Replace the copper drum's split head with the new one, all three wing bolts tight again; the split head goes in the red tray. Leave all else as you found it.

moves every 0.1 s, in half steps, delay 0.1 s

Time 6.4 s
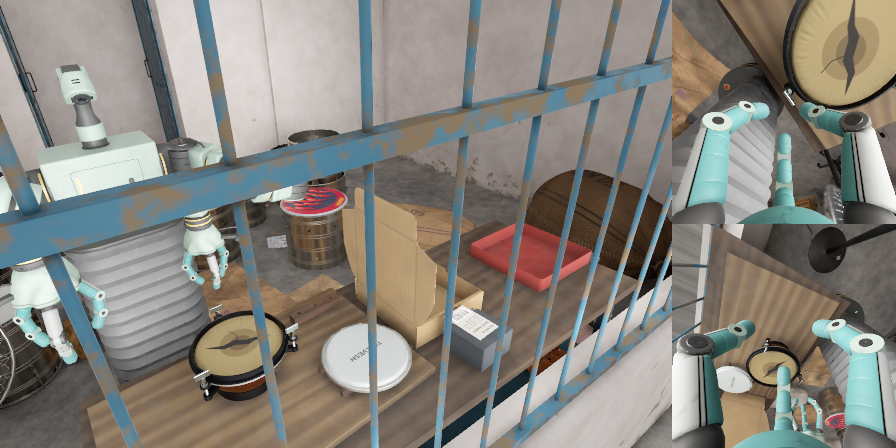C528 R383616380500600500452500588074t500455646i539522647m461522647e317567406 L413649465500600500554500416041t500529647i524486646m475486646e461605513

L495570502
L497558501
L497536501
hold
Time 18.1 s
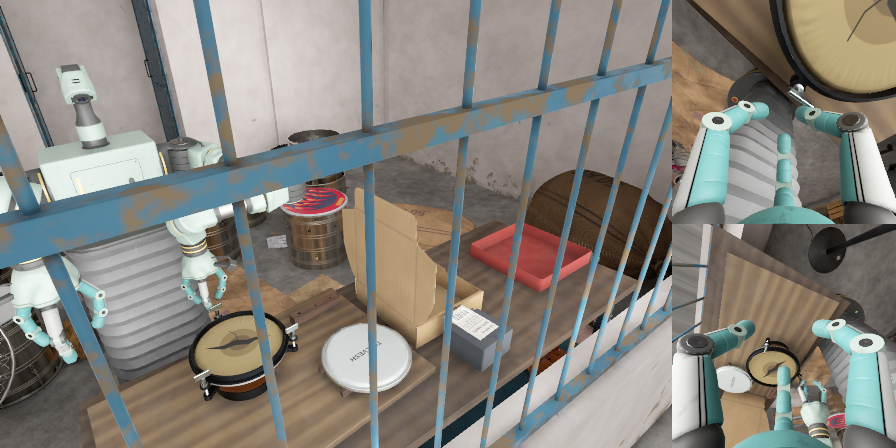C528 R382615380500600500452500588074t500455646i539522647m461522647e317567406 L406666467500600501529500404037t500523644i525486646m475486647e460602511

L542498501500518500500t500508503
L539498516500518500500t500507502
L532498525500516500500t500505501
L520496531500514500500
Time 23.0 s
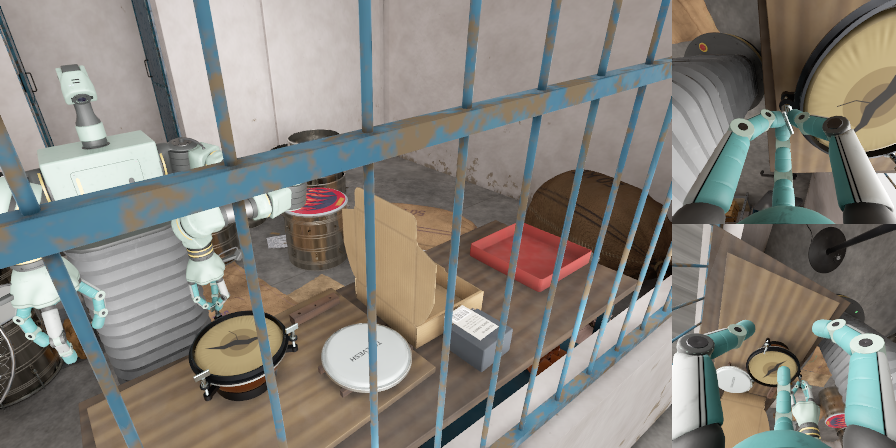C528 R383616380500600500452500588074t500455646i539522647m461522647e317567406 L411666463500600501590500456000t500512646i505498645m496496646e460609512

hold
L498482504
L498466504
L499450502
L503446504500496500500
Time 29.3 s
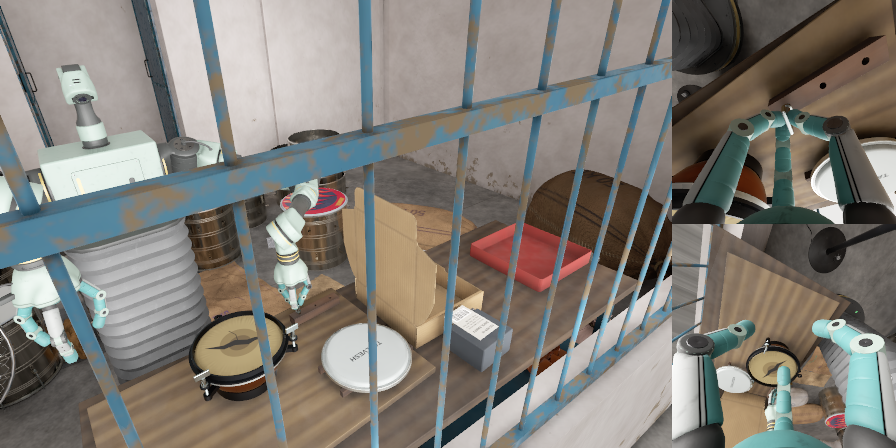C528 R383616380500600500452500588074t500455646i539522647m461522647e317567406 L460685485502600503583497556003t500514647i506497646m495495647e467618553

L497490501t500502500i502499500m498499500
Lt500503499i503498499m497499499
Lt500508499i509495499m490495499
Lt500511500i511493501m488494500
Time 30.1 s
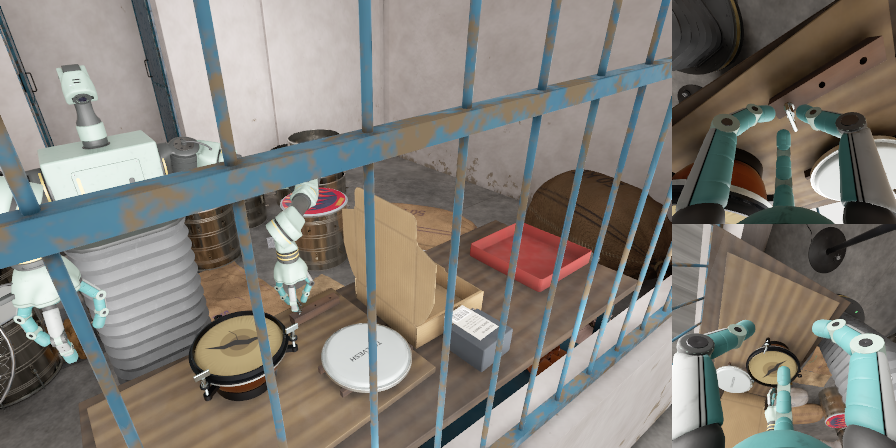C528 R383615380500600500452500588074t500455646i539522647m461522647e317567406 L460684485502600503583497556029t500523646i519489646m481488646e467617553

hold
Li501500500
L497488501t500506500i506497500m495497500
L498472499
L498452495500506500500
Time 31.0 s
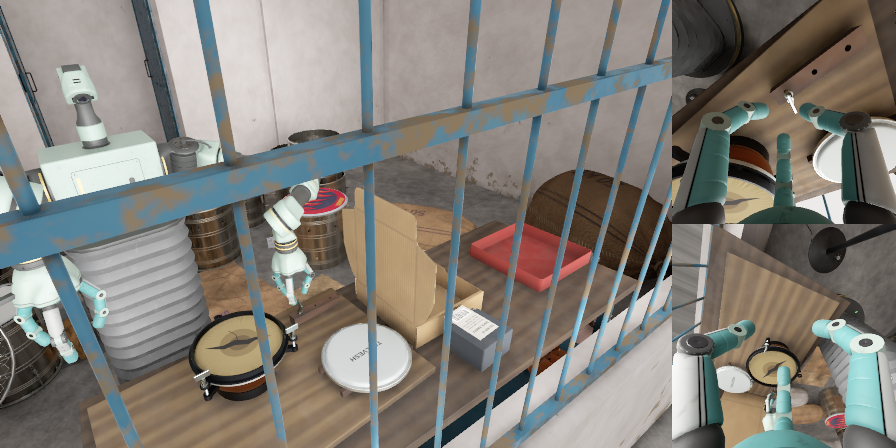C528 R383615380500600500452500588074t500455646i539522647m461522647e317567406 L460672481502600502590497543041t500529646i525486646m476486646e468611550

L501444458499548502500
L501450458501548503500
L501456458502548501500
L502464456500548500500
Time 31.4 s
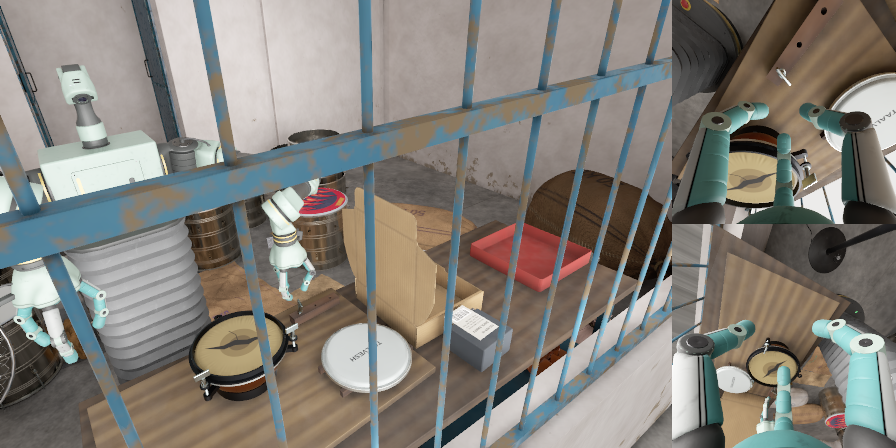C528 R383616380500600500452500588074t500455646i539522647m461522647e317567406 L461664473501600502599499516041t500529646i525486646m476486646e469606543

L502470456500548500500
L501476458499548502500
L501482458499548502500
L501484458499548502500
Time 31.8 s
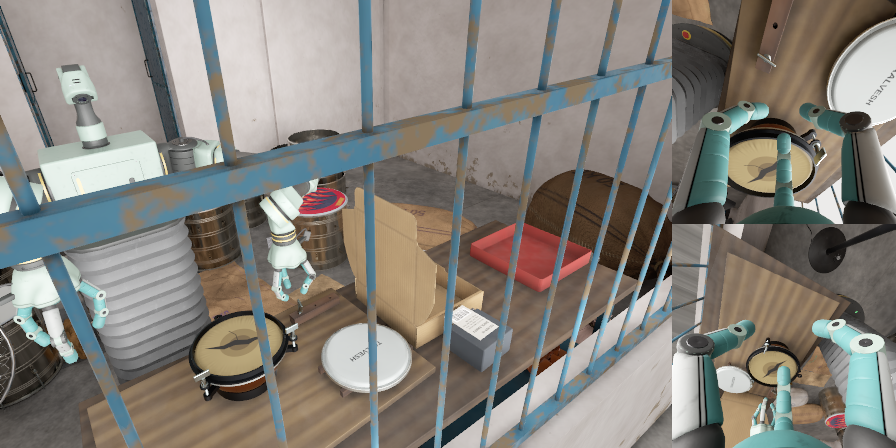C528 R383616380500600500452500588074t500455646i539522647m461522647e317567406 L461661466500600502599500487041t500529646i525486646m476486646e469602536

L502488456500548500500
L502490456500548500500
L501494458500550500500
L501494458497550501500
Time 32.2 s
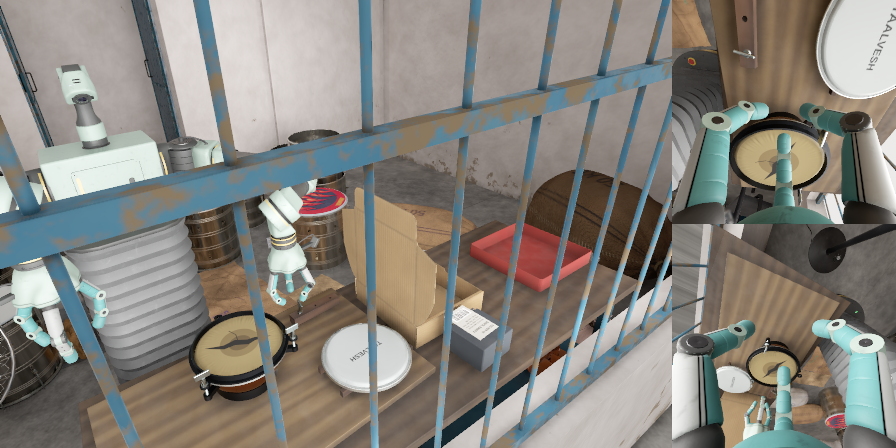C528 R383616380500600500452500588074t500455646i539522647m461522647e317567406 L462660459500600502593500463041t500529646i525486646m476486646e467600529

L503494459497548501500
L501496458497548501500
L502496456500548500500
L502496456500548500500
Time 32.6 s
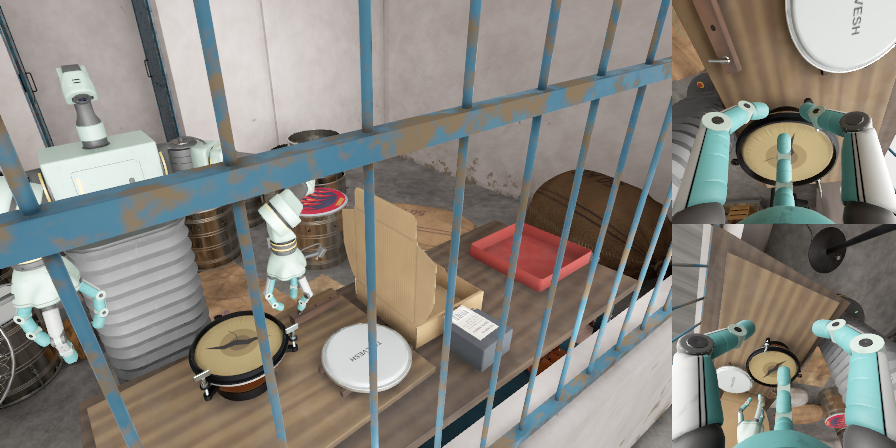C528 R383615380500600500452500588074t500455646i539522647m461522647e317567406 L463659451500600501576501435041t500529646i525486646m476486646e465598522

L502496456500548500500
L502498461498546499500
L501504467498540499500
L501508476498530499500
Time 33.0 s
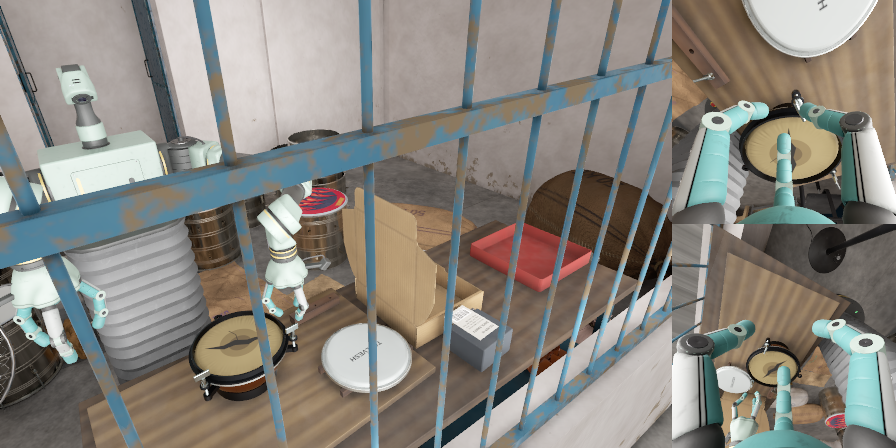C528 R383616380500600500452500588074t500455646i539522647m461522647e317567406 L463660445500600501559500419041t500529646i525486646m476486646e463597515

hold
L497502496
hold
L496498503500500500500
hold
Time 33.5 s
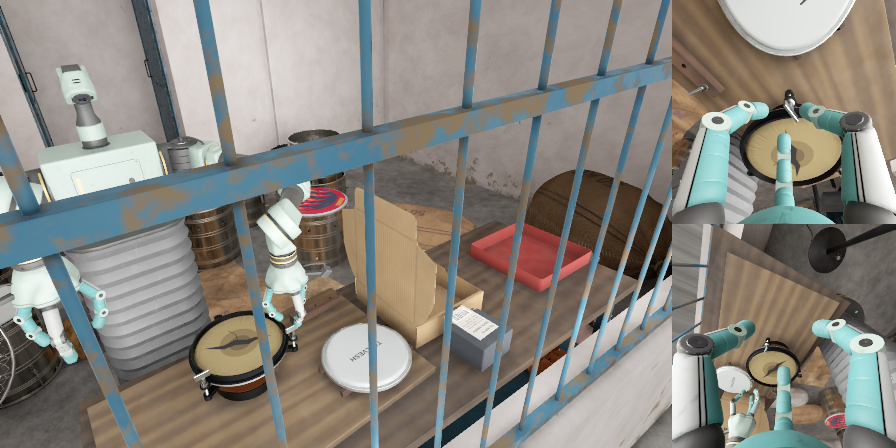C528 R383616380500600500452500588074t500455646i539522647m461522647e317567406 L463661443500600500553500415041t500529646i525486646m476486646e462597514

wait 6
L499496502
hold
hold
L500508500t500493500i493504500m507504500
L499520497t500489500i490506500m510506500
L499530497t500489500
L498532499t500492497i488507495m512507495
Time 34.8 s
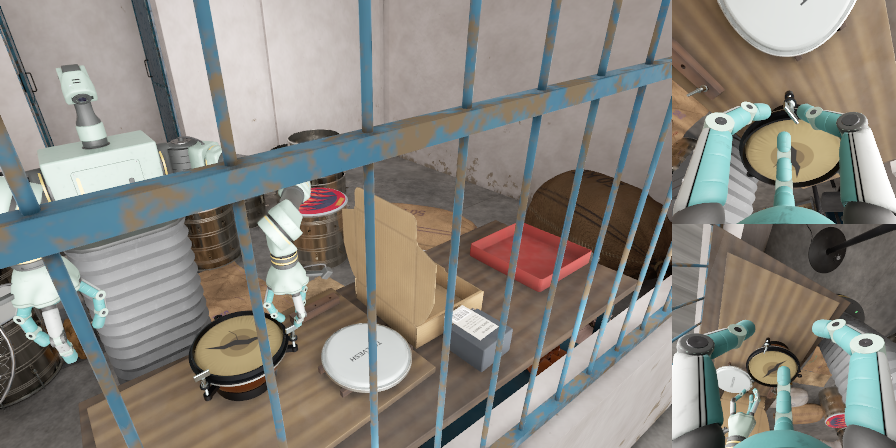C528 R383615380500600500452500588074t500455646i539522647m461522647e317567406 L464664442500600500553500415024t500520646i517490647m483490647e462599513

L499532502t500499500i498501500m502501500
L497530501498498499500t500492496i489506494m511506494
L496520503498484499500t500481491i478513485m522513485
L494510504498470499500t500499500i498501499m502501499
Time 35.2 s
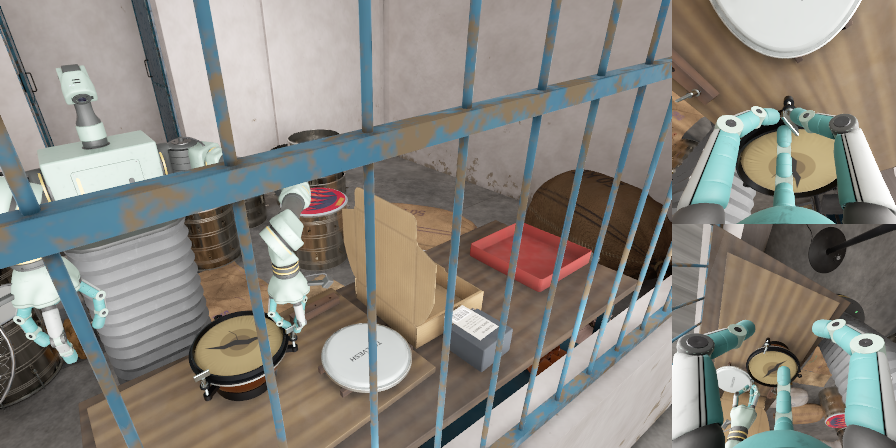C528 R383616380500600500452500588074t500455646i539522647m461522647e317567406 L464669442500600500555500416004t500512643i507495642m493494643e461602513

L494500504500456500500t500494498i492505496m509507495
L492500503500452500500t500491496i490507494m510508493
L492500503500450500500t500491495i491506494m508507494
L490500502500450500500t500493497i493503497m506506497
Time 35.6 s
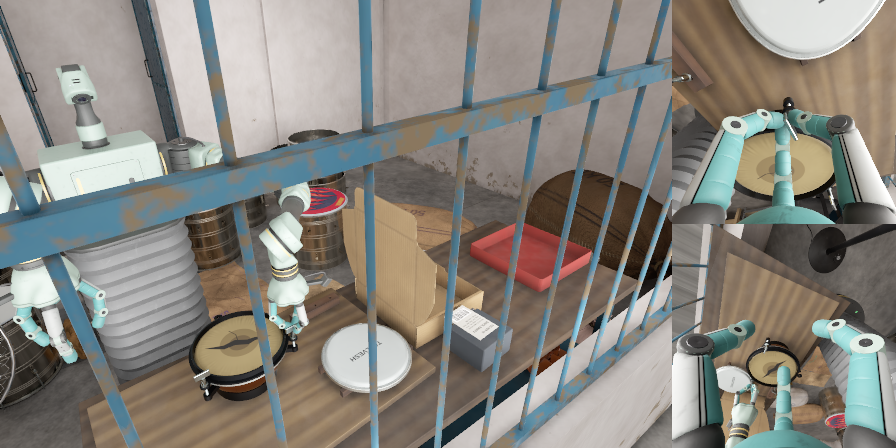C528 R383615380500600500452500588074t500455646i539522647m461522647e317567406 L463669442500600500572499431002t500513644i507497642m496495642e461603513

L490500502500450500500t500496498i496501499m502504499
L490500502502450501500t500497500i498499501m499503501
L490500502502450501500t500498500i499498501m496502502
L490502502501450503500t500499500i500497501m494501502
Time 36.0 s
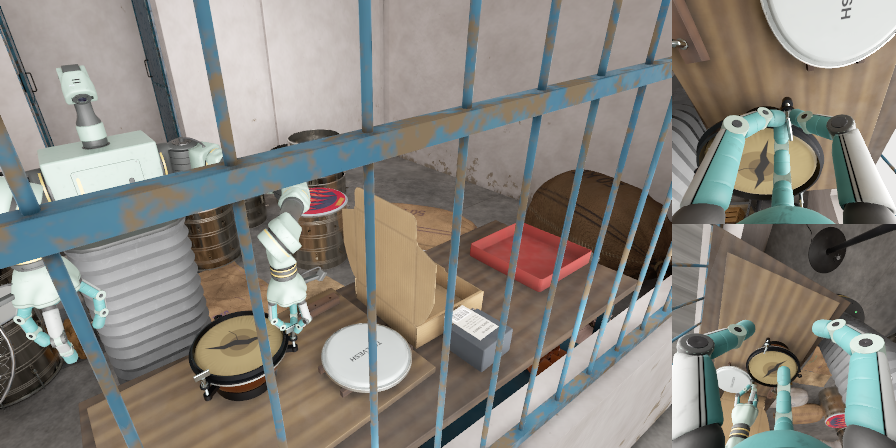C528 R383616380500600500452500588074t500455646i539522647m461522647e317567406 L463669442501600500590499457005t500516646i509498644m497494642e461604513

L490502502499450502500t500499500i501496501m494500503
L492502503500450500500t500499499i502497501m494500502
L493500501500450500500t500498499i502497501m493501502
L493502501502448501500t500498499m493502502
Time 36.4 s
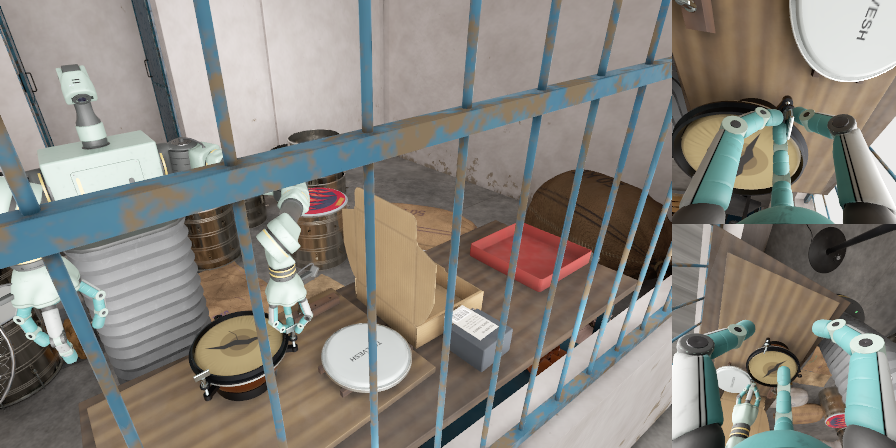C528 R383616380500600500452500588074t500455646i539522647m461522647e317567406 L462669442501600499598499481011t500519647i511495645m496491643e461606513

L495502502502448501500i501498501
L496502503502448501500m492504503
L495502504502448501500t500495499i499500500m493505502
L495502504501450503500t500494498
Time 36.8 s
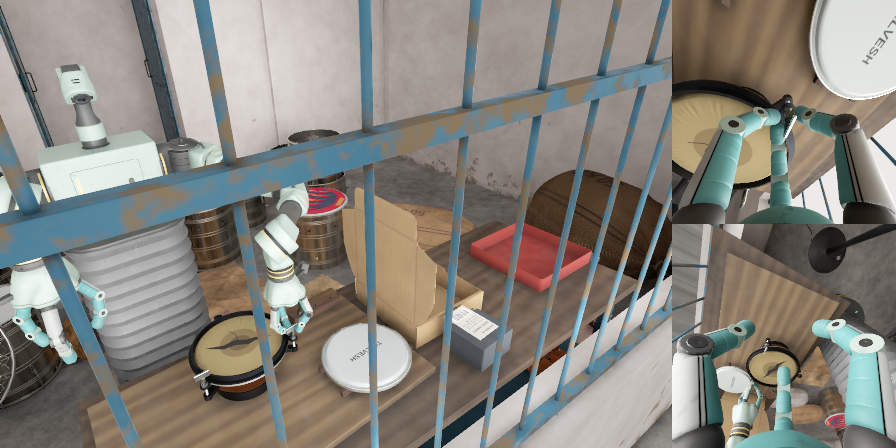C528 R382616380500600500452500588074t500455646i539522647m461522647e317567406 L461669441501600499600499509015t500521647i512493646m497489643e460607512

L495502504501464503500t500495498
Lt500496499i501500500m493504502
hold
Lt500499500
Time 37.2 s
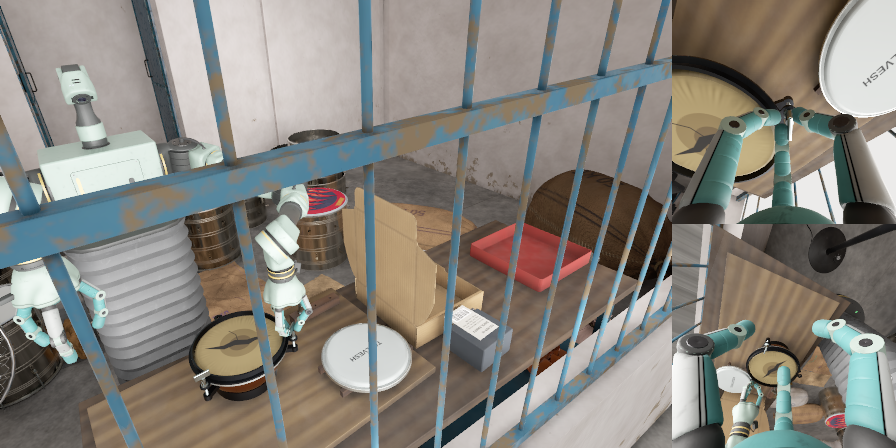C528 R383616380500600500452500588074t500455646i539522647m461522647e317567406 L461670441500600500596500528012t500518646i511493646m491492645e460608512

hold
hold
Lt500500499i502499501m496500501
Lt500504500i506496501m492497501
Lt500509500i511494501m487494501
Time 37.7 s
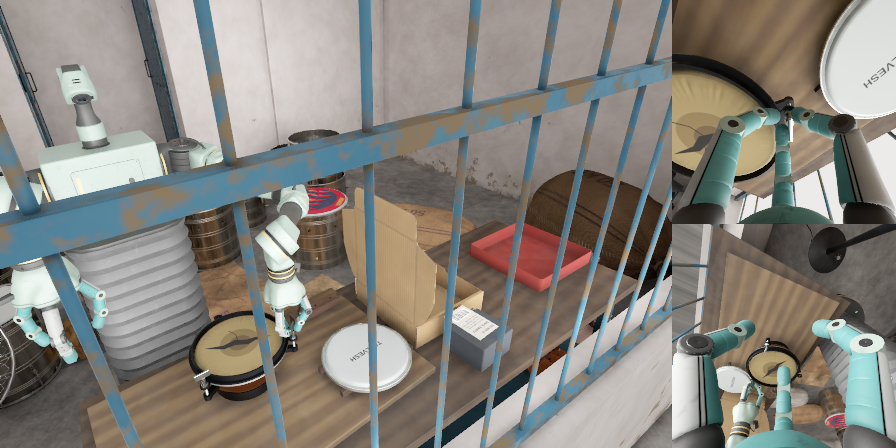C528 R383615380500600500452500588074t500455646i539522647m461522647e317567406 L461670441500600500596500528020t500520646i515491646m487491646e460608512

Lt500510501i511493501m487494501
Lt500507500i508495500m488495500
Li505497500m494497500
Li504498500m498499500
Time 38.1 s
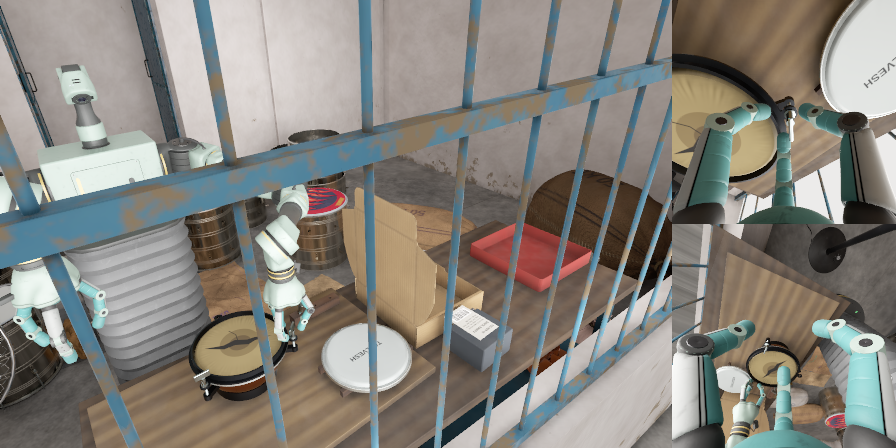C528 R383616380500600500452500588074t500455646i539522647m461522647e317567406 L461670441500600500596500528041t500528647i524486647m475486646e460609512

Li501499500
L496494498
L495488493
L491484491
L488484496
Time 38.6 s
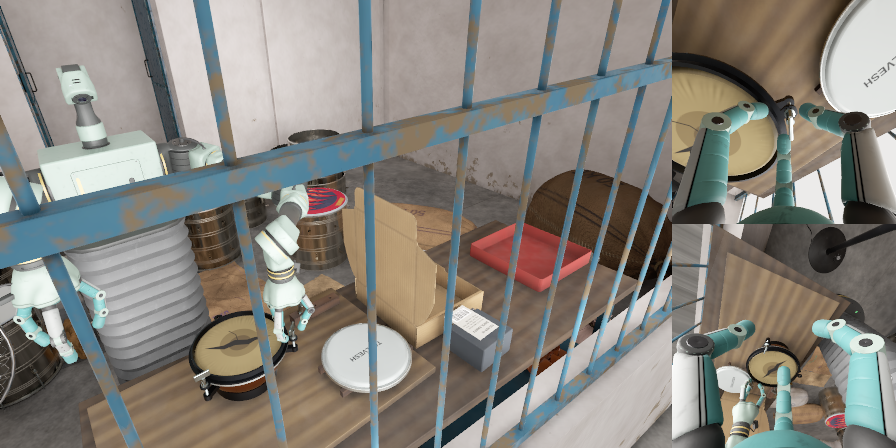C528 R383615380500600500452500588074t500455646i539522647m461522647e317567406 L461669440500600500596500528042t500528647i525485647m475485646e460608511

L486488506
L483492516500504500500
L478494520500510500500
L471496521500516500500
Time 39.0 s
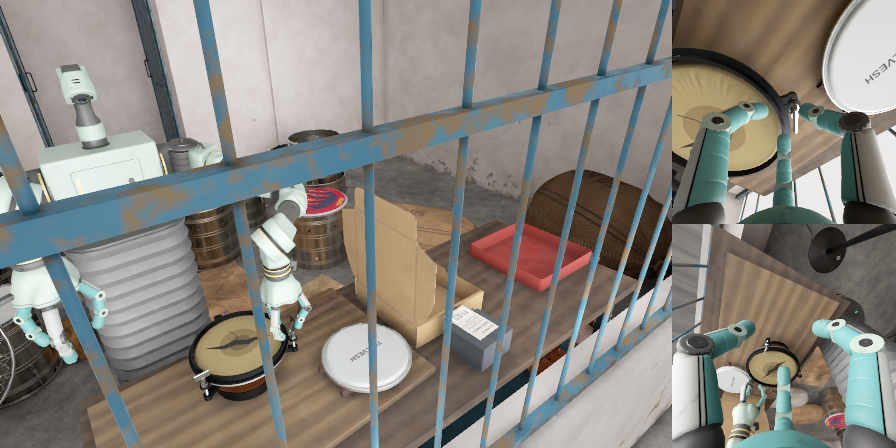C528 R383616380500600500452500588074t500455646i539522647m461522647e317567406 L459667441500600500596500527042t500529647i525485647m475485646e461607513

L464498513500518500500
L459498501500518500500
L463496488500518500500t500497499
L472496477500518500500t500496499
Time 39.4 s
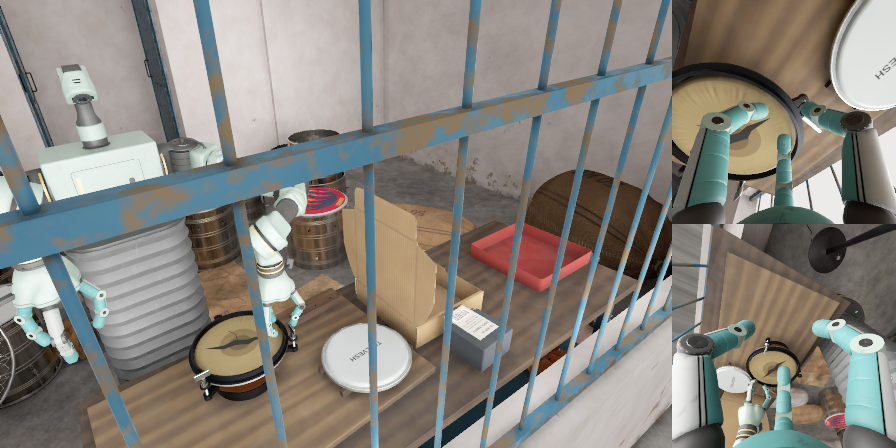C528 R383615380500600500452500588074t500455646i539522647m461522647e317567406 L454667443500600500598500517044t500531647i525485647m475485646e461607513

L484496469500518500500
L499496466500518500500t500495499
L515496470498520499500
L527496478498520499500
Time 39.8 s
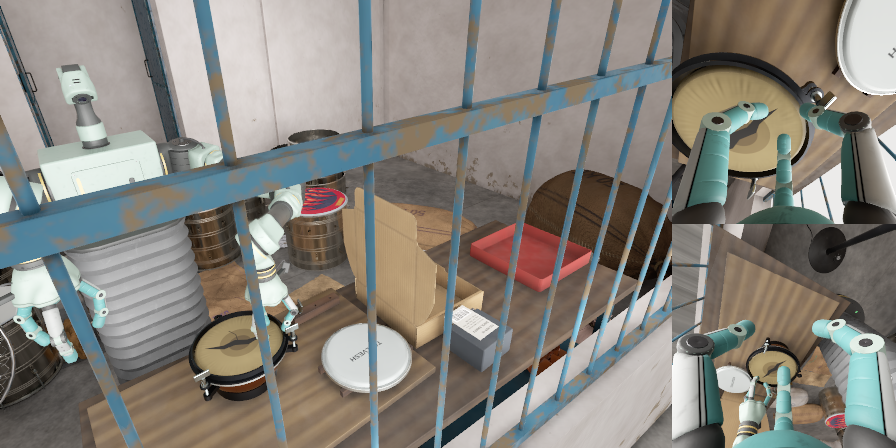C528 R383615380500600500452500588074t500455646i539522647m461522647e317567406 L451667439500600500600500507040t500526646i525485647m475485646e458606508

L536496491498520499500
L538496506500518500500t500503501
L536498523500518500500t500505501
L528498537500518500500t500506502
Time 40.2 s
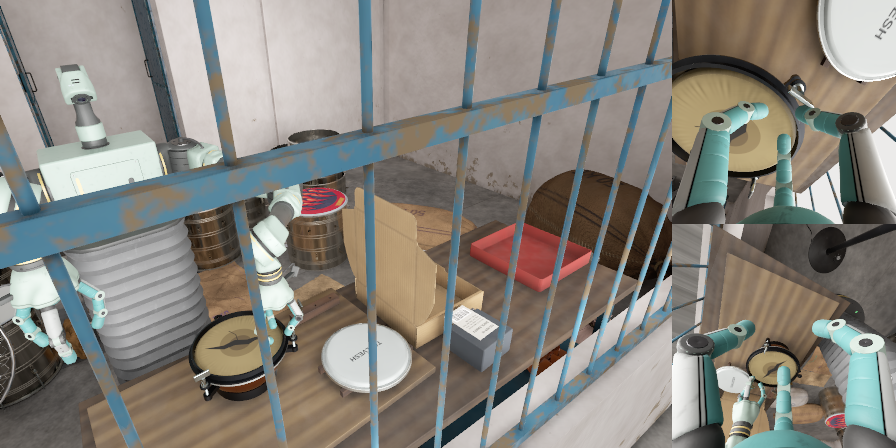C528 R382616379500600500452500588074t500455646i539522647m461522647e317567406 L457667437500600500600500496038t500523645i525485647m475485646e459605508

L515498546500518500500t500507502
L501496547500518500500t500506502
L486496545500518500500t500504501
L473496536500518500500
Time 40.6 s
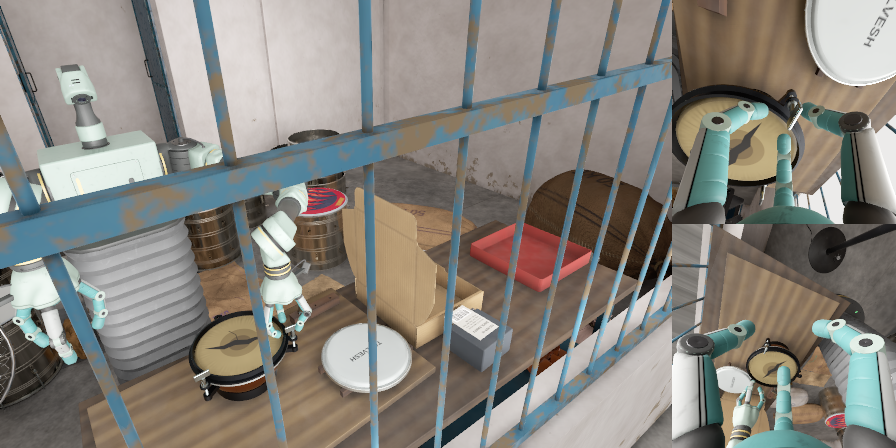C528 R383616380500600500452500588074t500455646i539522647m461522647e317567406 L459667443500600500599500485044t500531648i525485647m475485646e462604515

L464498522500518500500
L460498509500518500500t500497499
L463498493500518500500t500496499e491512482
L470496480500518500500t500494498e487508469
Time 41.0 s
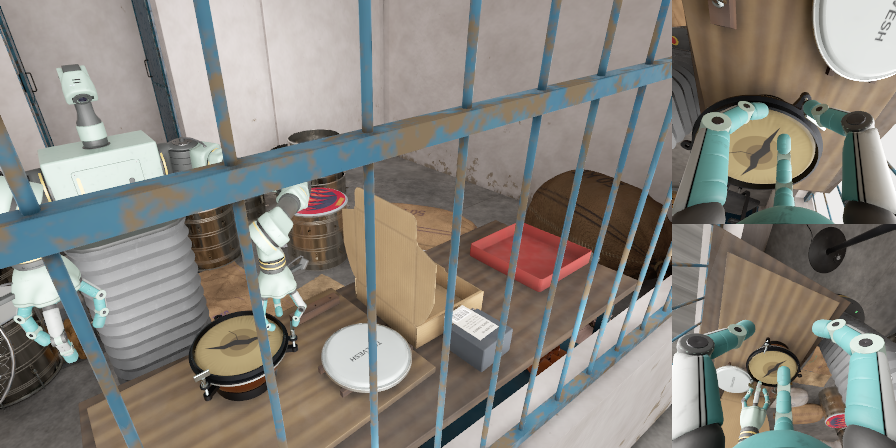C528 R383615380500600500452500588074t500455646i539522647m461522647e317567406 L454667446500600500596500473045t500534648i525485647m475485646e463605517

L480496469500518500500t500493498
L493496465500518500500t500493498
L508496466500520500500
L524496474500520500500
